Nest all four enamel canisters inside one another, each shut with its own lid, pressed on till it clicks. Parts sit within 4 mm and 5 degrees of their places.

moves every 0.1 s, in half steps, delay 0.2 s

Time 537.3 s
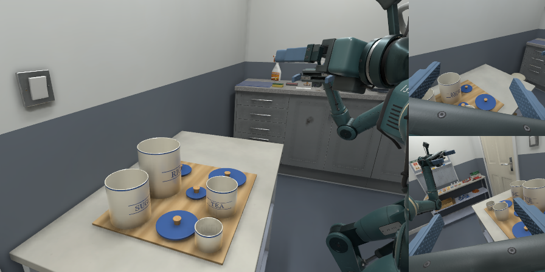C520 R598531491438508422422506562110e669592530 L546506374457507590589521541110e589576328

hold
B504498496
B516494487
B531488475
B543483464
B551479457
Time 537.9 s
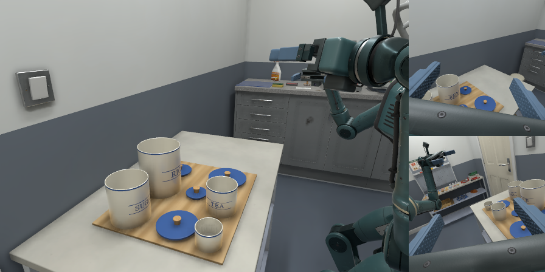C520 R597531495436508423423506564110e669592532 L542506380459507591590521539110e586576331

B552478455
B548480459
B538484468
B525490479
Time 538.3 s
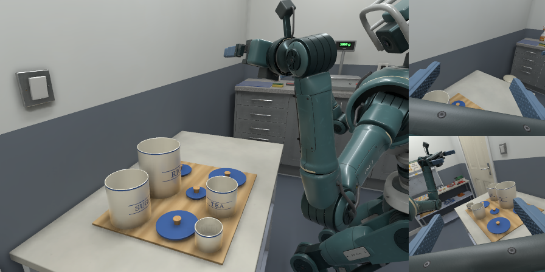C520 R593532524427508432432506573110e669592549 L524507416471507595594520528110e564576360

hold
hold
L500502494500498500500 B500500500
L486518508498492494500
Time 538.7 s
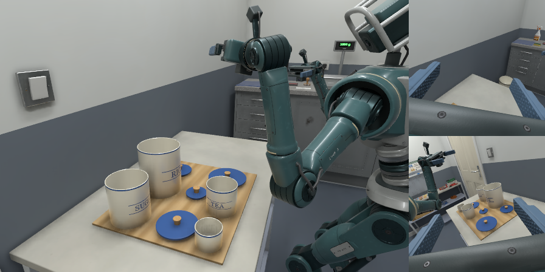C520 R593532536424508435436506576110e671592560 L519506432476507597595520523110e552576378

L470536520498484488500
L464548516498476484500
L460554512498470482500
L460558516496468480500
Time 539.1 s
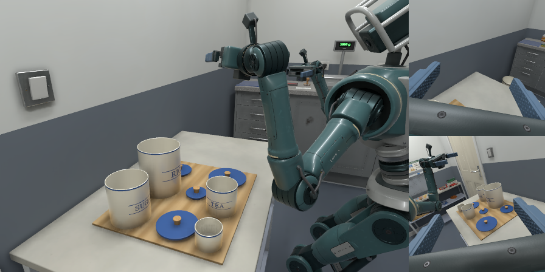C520 R593531536424508436436506576110e671592560 L515511434468509594594516530110e554578378

L464556514496468480493
L468554510496468480500
L470554510496470480490
L472554510496470480500
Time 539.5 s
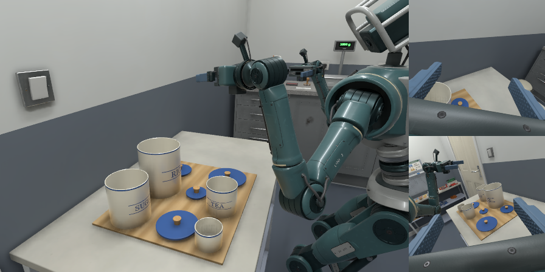C520 R593531536424508436436506576110e671592560 L507523437449518584586503551103e558584378

L474554508496468478493
L478552506496468478500
L480552504496470480493
L480552502496470480500
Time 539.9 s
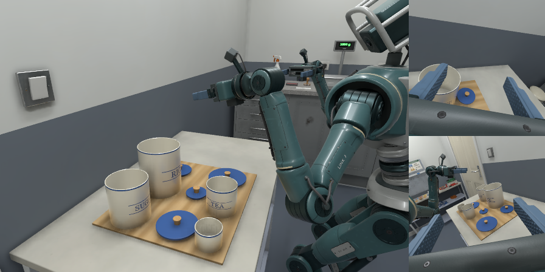C520 R593531536424508436436506576110e671592560 L501535439435529570572493569089e562586377

L482552502496470480493
L484552502496468480500
L484554502496468480493
L486554502496470480500
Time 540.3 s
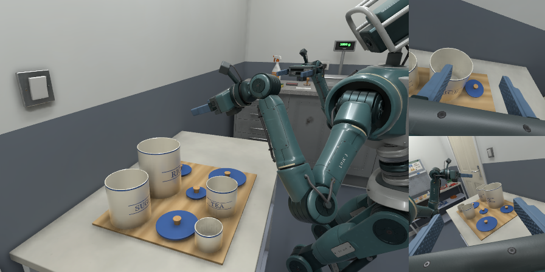C520 R593531536424508436436506576110e671592560 L497546439426540554553485584075e563586375

L488552500496470480494
L490554500496470480500
L490554500496470480493
L490556500496468478500
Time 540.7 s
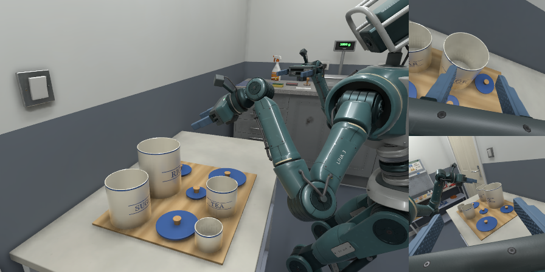C520 R593531536424508436436506576110e671592560 L494557439422552535530482594062e562583374

L492554498496468478493
L494554498496470480500e476464496
L496554500496470480500e474452488
L498558500496470478500e470446494
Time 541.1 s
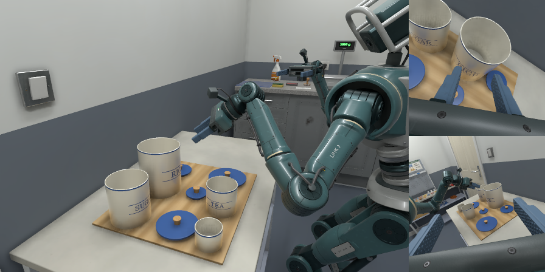C520 R593531536424508436436506576110e671592560 L492569439425565516505482598047e557579375

L498558500496470478500e470454502
L498560496496470480500e474466512
L500560496496468480500e476484522
L502564498496468478500e476496530
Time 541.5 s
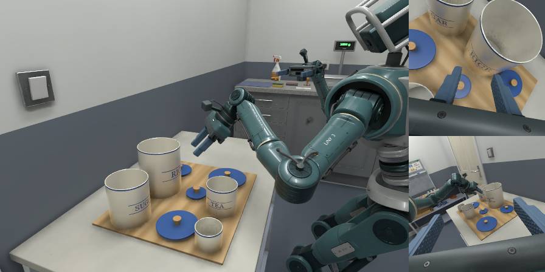C520 R593531536424508436436506576110e671592560 L491581439434575498480486597047e551569374

L504564500498470478500e480504530
L504568500496470480500e482506530
L506568500496472480500e486508528
L504564500496476484500e490508522
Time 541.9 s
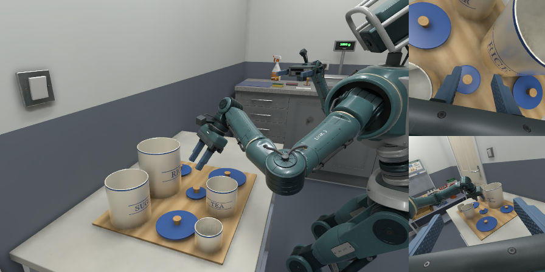C520 R593531536424508436436506576110e671592560 L491595438449584482456492589047e547567379

L504552498498482488500e492504516
L504530500e496500508
L502508500500498498500
L500500500
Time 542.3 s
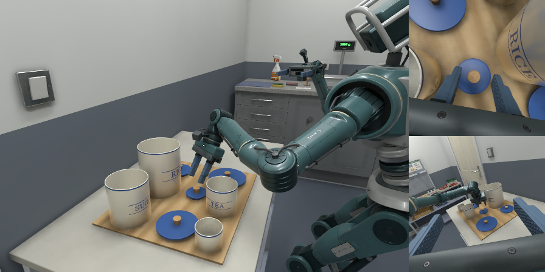C520 R593531536424508436436506576110e671592560 L492607437462588473442500581047e544569384

hold
L498502500
L494512496
L492526492
L494538494
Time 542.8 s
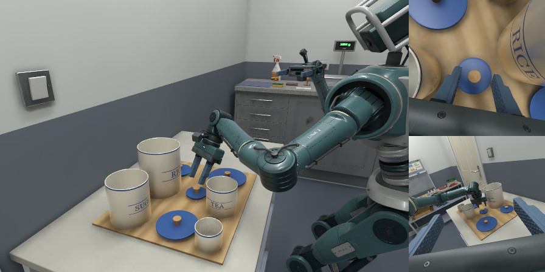C520 R593531536424508436436506576110e671592560 L492608437462588473442500581047e544569385

L498540498500498500500
L500532500
L500524500
hold
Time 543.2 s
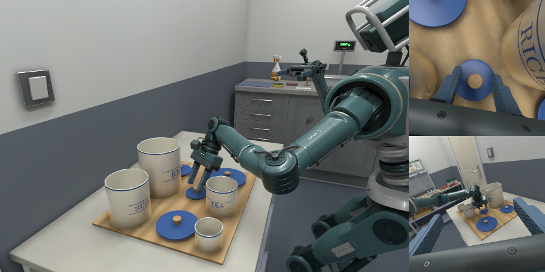C520 R593531536424508436436506576110e671592560 L491614436462588472441500581047e545570384

hold
L500500500
hold
L500500500500500500460
L500500500500500500460
L500500500500500500460
